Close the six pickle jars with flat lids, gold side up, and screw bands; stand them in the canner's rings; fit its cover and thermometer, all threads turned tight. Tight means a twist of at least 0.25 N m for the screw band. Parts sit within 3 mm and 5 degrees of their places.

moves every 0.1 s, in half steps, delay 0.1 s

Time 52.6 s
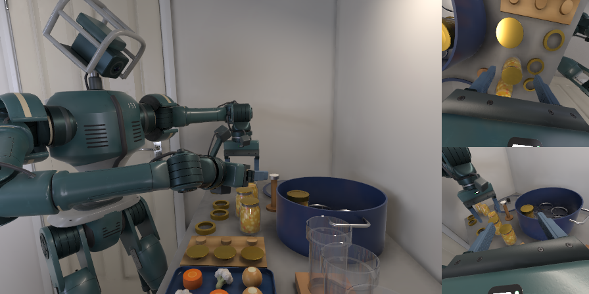C510 R516543404560524576578500438089e410530344 L513562455501600500400501500080e513510531

L427524529501402502500
L429526528503404503500
L442526525503420503500
L456526517501440502500
L475516508500466500500
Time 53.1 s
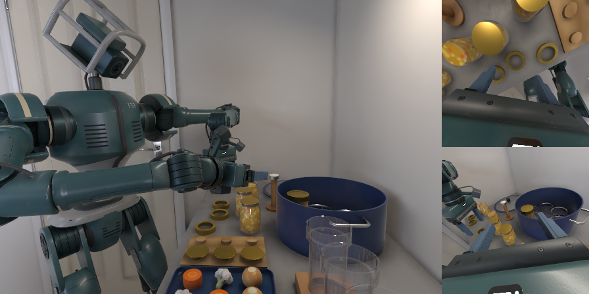C510 R516543404560524576578500438089e410530344 L497569462500600500428500431080e510513536

hold
hold
hold
hold
hold
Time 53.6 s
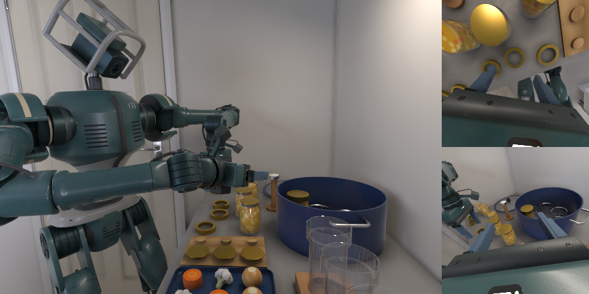C510 R516543404560524576578500438089e410530344 L496570462500600500431500427080e510513536

L501500502
hold
hold
hold
L503518500500496500500
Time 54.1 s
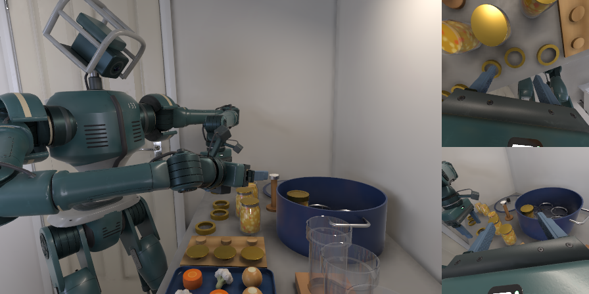C510 R516543404560524576578500438089e410530344 L496570462500600500431500427080e510513537

L504538499500494500500
L504558499500492500500e502512493
L504570499500490500500e503512492
L504576499500490500500
L504576499500492500500
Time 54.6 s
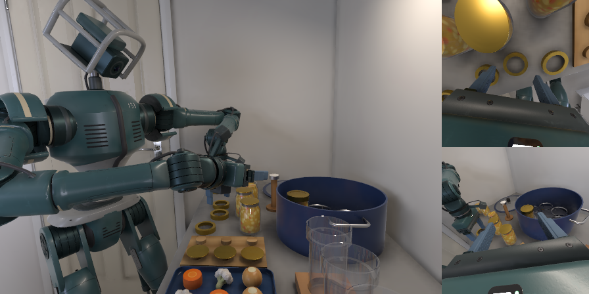C510 R516543404560524576578500438089e410530344 L497586462500600500437500422080e510517535

L501562502
L500546500
L500524500
hold
hold
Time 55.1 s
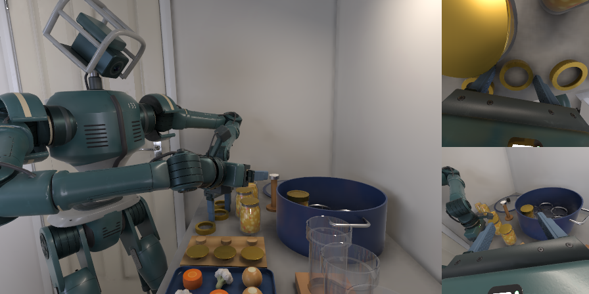C510 R516543404560524576578500438089e410530344 L497596462500600500438500421080e511520533

L500498500500500500476
hold
hold
hold
hold
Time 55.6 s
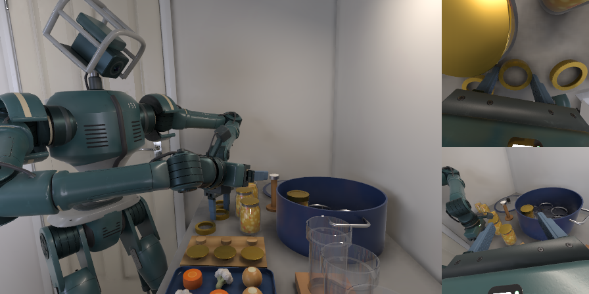C510 R516543404560524576578500438089e410530344 L497596462500600500438500421065e511520533

hold
R496488493500498500510 L500480500
R491476484500496500500 L500456500
R489470478 L500424500
R491472481500496500500 L502400499500496500500
